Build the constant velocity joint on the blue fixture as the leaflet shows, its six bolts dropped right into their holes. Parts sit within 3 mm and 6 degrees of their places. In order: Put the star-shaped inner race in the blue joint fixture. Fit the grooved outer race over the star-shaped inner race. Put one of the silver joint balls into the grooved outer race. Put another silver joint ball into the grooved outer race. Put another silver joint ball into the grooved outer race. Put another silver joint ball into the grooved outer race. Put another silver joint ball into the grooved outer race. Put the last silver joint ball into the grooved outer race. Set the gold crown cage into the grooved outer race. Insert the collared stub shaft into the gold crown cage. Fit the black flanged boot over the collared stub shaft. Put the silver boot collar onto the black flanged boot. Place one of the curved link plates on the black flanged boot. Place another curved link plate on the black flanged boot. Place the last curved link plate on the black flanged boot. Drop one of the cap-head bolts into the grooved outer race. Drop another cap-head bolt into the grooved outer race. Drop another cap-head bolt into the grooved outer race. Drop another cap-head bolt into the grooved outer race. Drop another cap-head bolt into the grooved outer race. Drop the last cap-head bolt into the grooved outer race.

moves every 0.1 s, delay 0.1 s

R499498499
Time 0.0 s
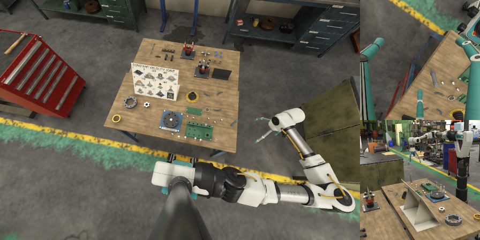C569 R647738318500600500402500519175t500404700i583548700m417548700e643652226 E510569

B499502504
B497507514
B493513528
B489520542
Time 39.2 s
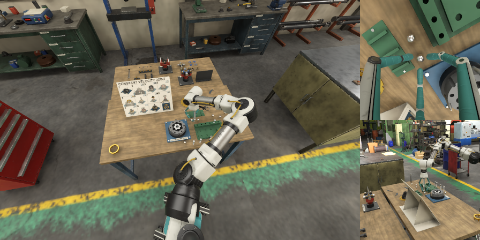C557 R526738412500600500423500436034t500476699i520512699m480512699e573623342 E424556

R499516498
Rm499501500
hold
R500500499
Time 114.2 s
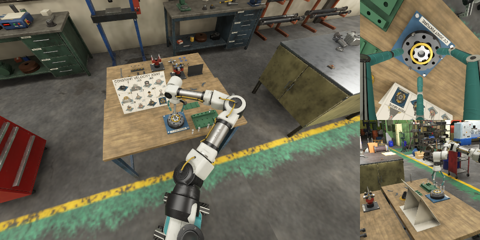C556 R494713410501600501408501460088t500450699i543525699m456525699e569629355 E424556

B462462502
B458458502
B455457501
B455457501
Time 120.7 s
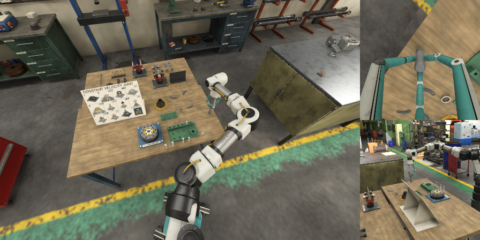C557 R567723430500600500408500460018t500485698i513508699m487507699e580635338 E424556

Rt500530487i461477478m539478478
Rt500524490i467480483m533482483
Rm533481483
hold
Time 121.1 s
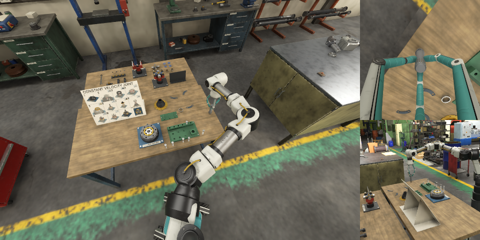C557 R567724430500600500408500460017t500486697i513508699m487508699e580635338 E424556

Rt500523491
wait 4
R500497499
hold
hold
R499497498
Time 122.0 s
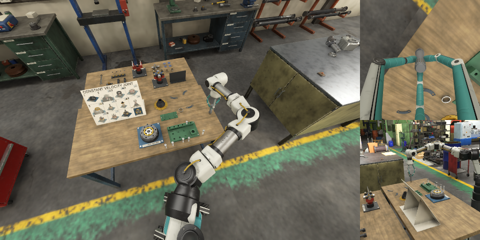C557 R567723430500600500408500460017t500486698i513508699m487507699e580635338 E424556

hold
hold
R493490496
R485483492i467479482m534482482
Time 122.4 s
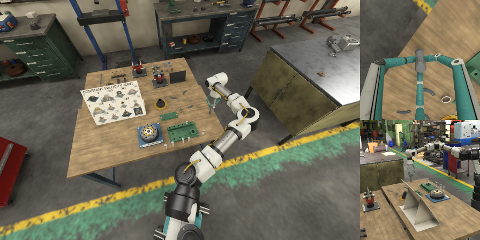C557 R567723430500600500408500460017t500486698i513508699m487507699e580635338 E424556

R469479486
R455479479
R443481475t500527489i462477479m538479479
R438483472t500531486i458474474m542477475
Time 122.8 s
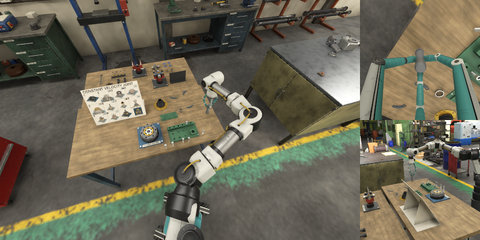C557 R555718425500600500408500460017t500486698i513508699m488508699e581630335 E424556

R435485471t500534484i454472470m546474471
R435486471e493497507
R434487471
R434487471
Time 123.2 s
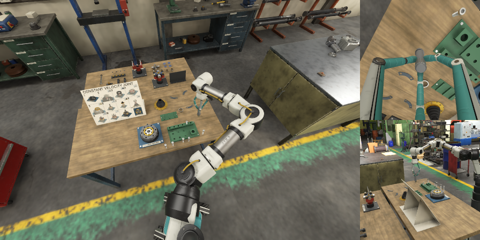C557 R534714417500600500408501460016t500486697i513508699m488508698e580627336 E424556

R435486471499500501500
R435486471
R435486471
R435487471
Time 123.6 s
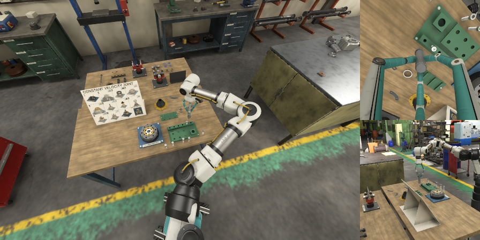C557 R513710408500600500408500460016t500486697i513508699m488508698e576626340 E424556

R435487471500500501500
R435486471
R436486471e474509527
R435486470
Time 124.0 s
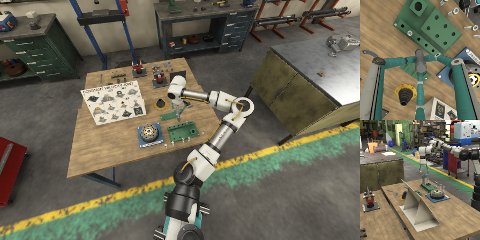C557 R492706400500600500408500460016t500486697i513508699m488508698e569626347 E424556

R435487471
R435487471
R436486471
R436486470
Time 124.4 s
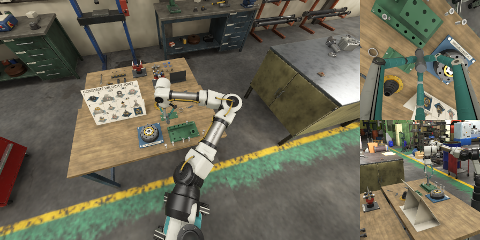C557 R471703391500600500408500460016t500486697i513508699m488508698e558630357 E424556

R436486470
R437488471
R440494472499500501500t500533485i453472470
R447502475
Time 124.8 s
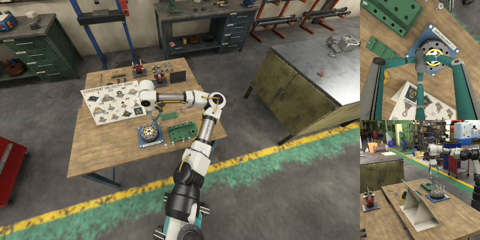C557 R451700382500600500408500460016t500486697i513508699m488508698e541641368 E424556

R461511481
R477517488
R490514493
hold
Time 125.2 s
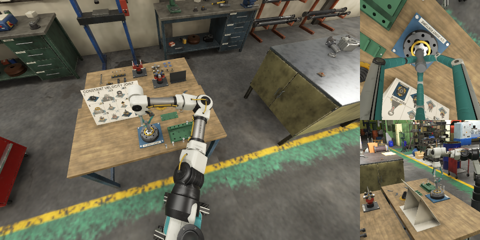C557 R441705378499600499408499460016t500486697i513508699m488508698e532649372 E424556

hold
hold
hold
hold
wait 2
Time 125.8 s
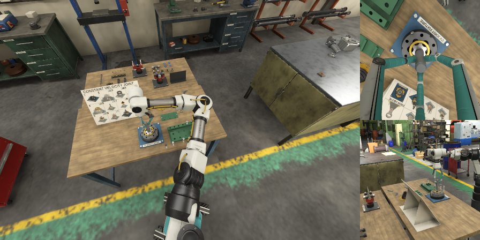C557 R441706377499600499408499460016t500486697i513508699m488508698e532649372 E424556

R502498499
Rt500532486m546473471
hold
R501497498
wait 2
R501497498500500501500
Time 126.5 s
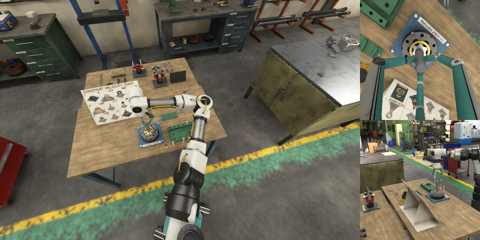C557 R441706378499600499408499460016t500486697i513508699m488508698e533648372 E424556

R502498498500500502500
R502500498500500503500
R502502498
R501503498
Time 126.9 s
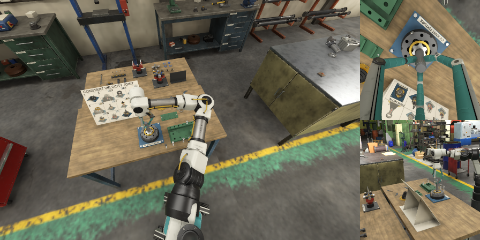C557 R441707378497600499408496460016t500486697i513508699m488508698e535646371 E424556

R501503499
R501503499
R501504499
R501504498
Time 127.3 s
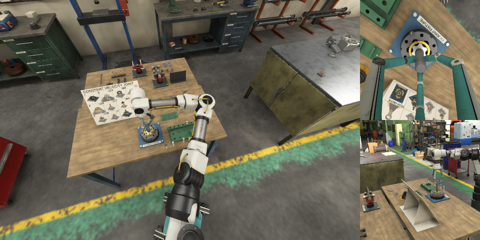C557 R441709378496600499408496460016t500486697i513508699m488508698e535646371 E424556

R501504498
R501503498
R501503499
R500504499
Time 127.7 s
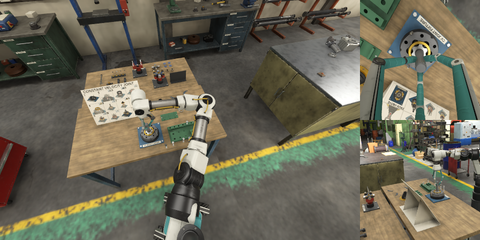C557 R441711378496600499408496460016t500486697i513508699m488508698e536645371 E424556

R500504498
R501503498
hold
hold
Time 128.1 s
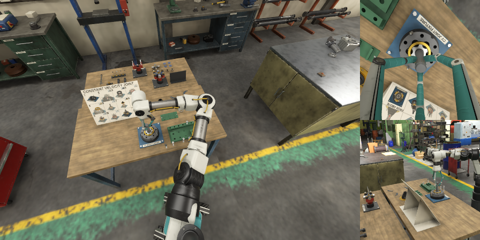C557 R441713378496600499408496460016t500486697i513508699m488508698e536645371 E424556

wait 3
R500499498t500516494i474485488m525485488
Rt500500501i500500501m500500501
Rt500499500i501500500m499500500
Rt500499500i501501500m499501500
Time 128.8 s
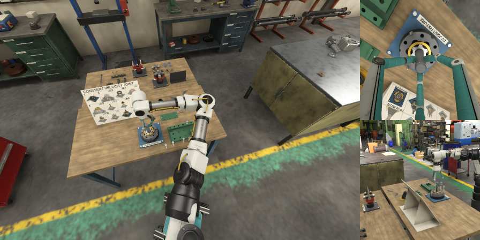C557 R441713378496600499408496460020t500484698i514509700m486508700e536645371 E424556

Rt500499499i501501499m500501499
Rt500498499i502501499m499501499
Rt500491501i507504500m493504500
Rt500491502i507503501m493504501
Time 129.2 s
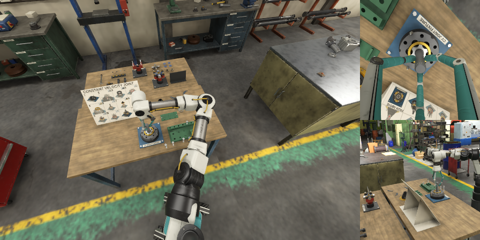C557 R441713378496600499408496460028t500480698i517511699m482510699e535645371 E424556

Rt500495502
Ri502501500
hold
Rt500499500
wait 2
R501488499
R501476499
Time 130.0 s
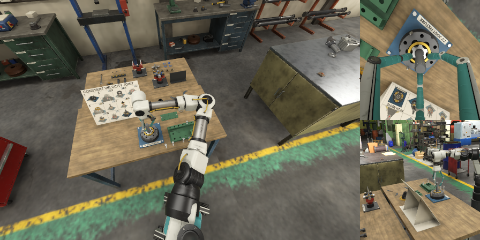C557 R441713378496600499408496460040t500473700i522513699m477513700e535645371 E424556

R501461499
R500451499
R501452498
R501460498
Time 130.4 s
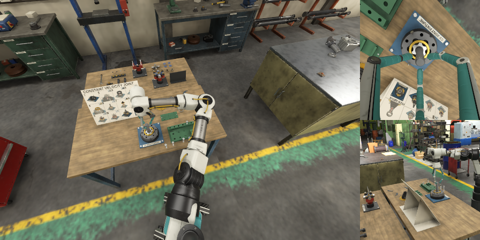C557 R441701378496600499408496460040t500473700i522513699m477513700e533647372 E424556

R501473498
hold
hold
hold
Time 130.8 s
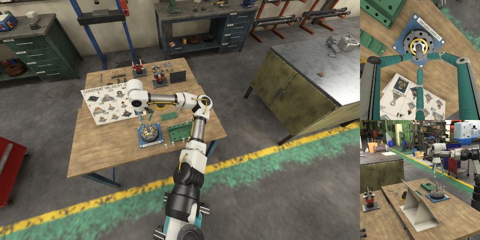C557 R441693378496600499408496460040t500473700i522513699m477513700e531649372 E424556

hold
hold
B498498501
B493493503
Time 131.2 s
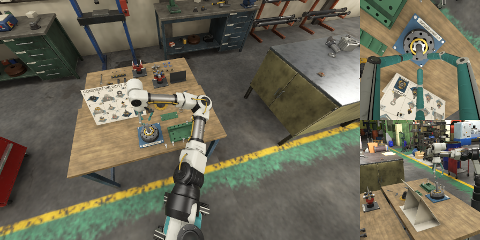C557 R441693378496600499408496460040t500473700i522513699m477513700e531649373 E424556

B486485506
B479476509
R503500503 B472468511
B466462514
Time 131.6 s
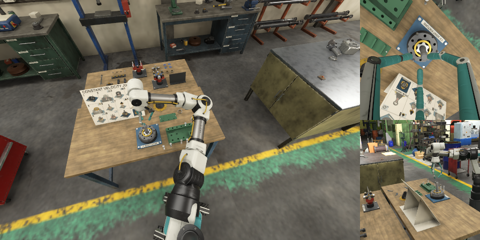C556 R442693380496600499409496460040t500473700i522513699m477513700e533649375 E424556

B461458516
B458455517
B456453518
B455451519
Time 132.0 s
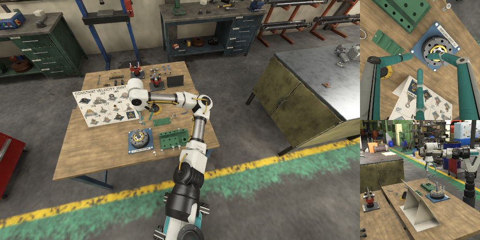C556 R441693379496600499408496460040t500473700i522513699m477513700e532649374 E424556

B455451519
B456452518
B459455517
B463460515
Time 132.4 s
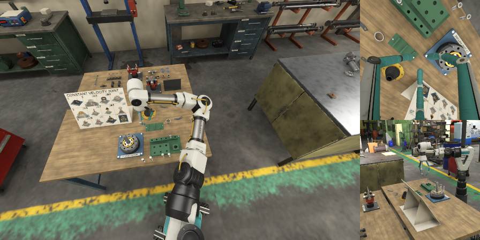C557 R441693378496600499408496460040t500473700i522513699m477513700e531649372 E424556

B468465513
B473471511
B480479508
B487487505
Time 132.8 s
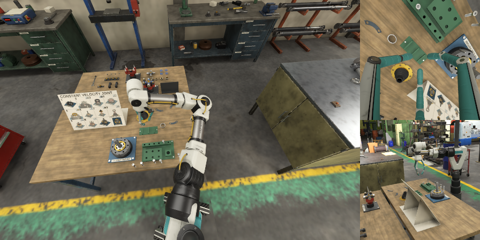C557 R440693376496600499408496460040t500473700i522513699m477513700e529650371 E424556

B494494502
hold
hold
hold
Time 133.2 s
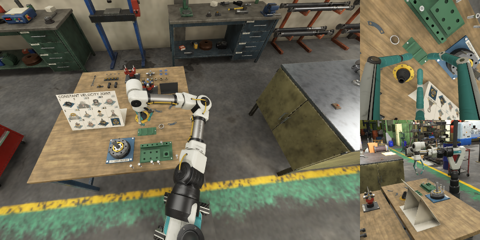C557 R441693376496600499408496460040t500473700i522513699m477513700e530650372 E424556

hold
hold
R497504509t500495500i505502500m495503500
R491510519t500492500i507504500m493504500
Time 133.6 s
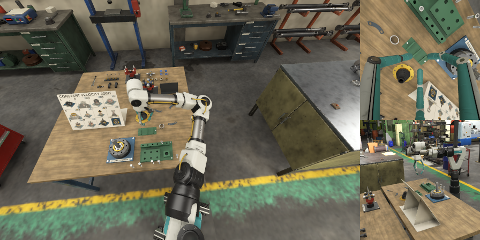C557 R441693378496600499408496460043t500472700i524514699m476514700e531650373 E424556

R483518533500500499500
R477525545i503502500
R473530553501500499500
R472532557501500499500
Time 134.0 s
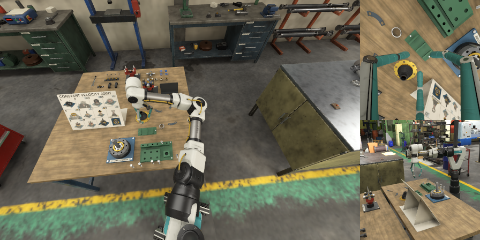C557 R434701391497600498408497460056t500465700i529517699m471517700e522657374 E424556

R472533558502500498500
R471533558
R472534556502500498500
R474533552
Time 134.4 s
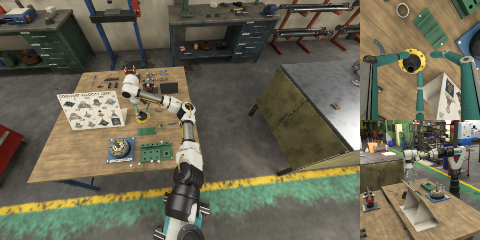C557 R425712410499600498408498460056t500465700i530517699m470517700e506669374 E424556

R480531541
R486527528502500499500
R493517515
R497508506
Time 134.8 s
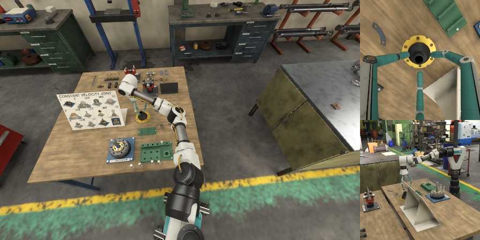C557 R420721422500600499408500460056t500465700i530517699m470517700e494674372 E424556

hold
hold
hold
hold
hold
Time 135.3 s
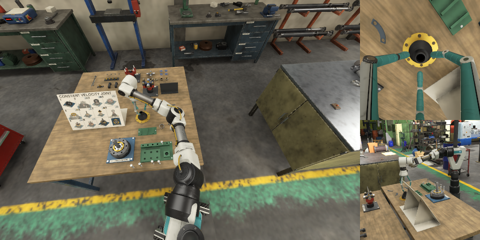C557 R420722423500600500408500460056t500465700i530517699m470517700e494674372 E424556

hold
R501498498
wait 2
R500507497
R500515497
R500521497
R501520498
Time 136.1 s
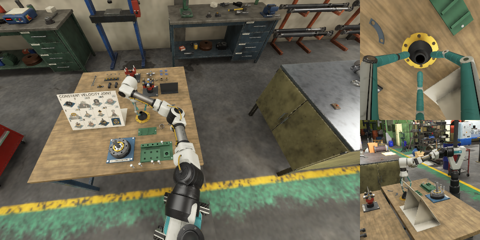C557 R419726422500600500408500460056t500465700i530517699m470517700e494675372 E424556

R501514498
hold
hold
Rt500503500i498499500m503498500
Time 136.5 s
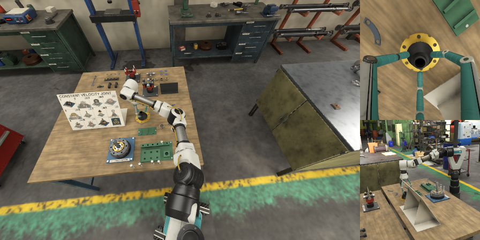C557 R419730422500600500408500460056t500465700i530517699m470517700e495677372 E424556

Rt500508500i493496500m508495500
Rt500512500i490494500m511494500
Rt500511500i490494500m509495500
Rt500510497i488493497m512493496
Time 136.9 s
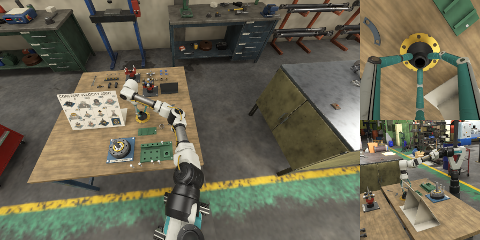C557 R419730422500600500408500460033t500478700i520512699m480512700e495677372 E424556

Rt500520492i475485489m527484488
Rt500513495i483490493m519489492
Rt500515495i480490492m521488492
Rt500518494i476487490m525485489
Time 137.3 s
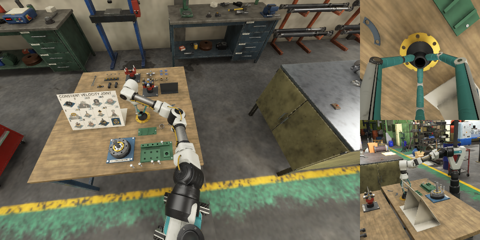C557 R419730422500600500408500460028t500480698i518510698m483511699e495677372 E424556

Rt500519493i474486489m526484488
hold
hold
R500486496t500520493i473485488m527483488
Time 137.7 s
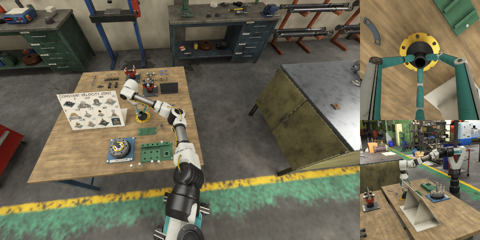C557 R419730422500600500408500460027t500480697i518510698m483510698e495677372 E424556

R499475491501502501500
R494461479501504501500i472485488m528483488e497489502
R489454465500507501500e498483503
R484452453500509500500t500521493i470484487m530481487e498477503
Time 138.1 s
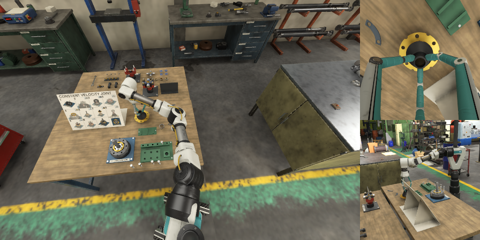C557 R417721417499600500407500463027t500480697i518510698m483510699e496674372 E424556

R480455444500510500500t500525491i466482484m533479484e496475503
R479458439500510500500t500528490i463480481m537477481e493477502
R479460438499510500500t500529489i461478480m539476480e490476501
R479460437499510500500e487474500
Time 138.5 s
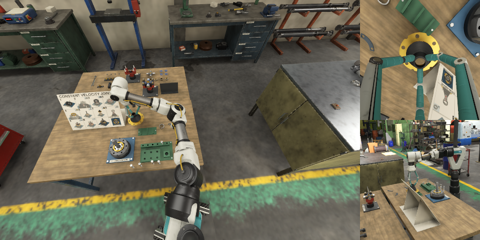C557 R410708399499600501404500474027t500481697i517510698m483510699e494666373 E424556

R479460437499510500500e485472499
R479460437499510500500e482472497
R479460438499510500500e480468496
R479460438500509500500e478466494
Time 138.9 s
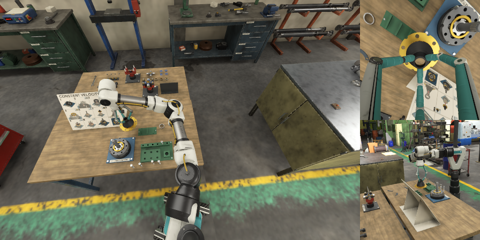C557 R403695380500600500401500485027t500481697i517510698m483510699e489656373 E424556

R479460437500509500500
R478461437500510500500i462479481m538477480
R478465437499510500500
R479477441499509501500
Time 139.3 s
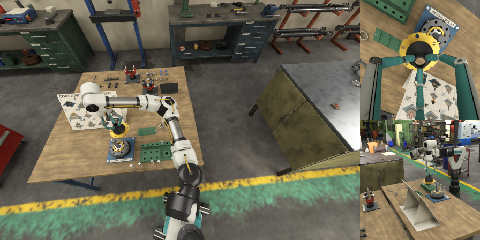C557 R395684360500600501400500495027t500481697i517510698m483510698e479648370 E424556

R483492448500508501500
R489508463
R494518478500503500500
R498517489
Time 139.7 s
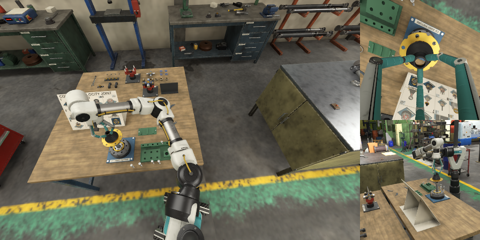C556 R391684347499600501400499502027t500481697i517510698m483510698e473648368 E424556

R500510495499501500500
Re512472501
hold
hold
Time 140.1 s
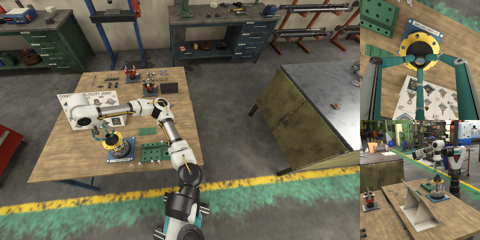C556 R390687346499600500400499503027t500481697i517510698m483510698e473650368 E424556

R501507499500500501500e507501503
R501517500501500502500e510499504
R501527500e512503505
R501531499
